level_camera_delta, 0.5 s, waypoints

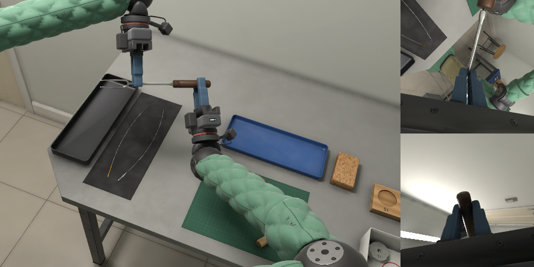R 63 767 781, -15 -48 86, -30 85 42, 18. L -90 731 739, 7 71 -70, 33 -68 -65, 4. Camera 1018, 7 78 63, 100 -9 0

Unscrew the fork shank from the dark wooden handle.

R499500499501499500482 L501505500397479469496
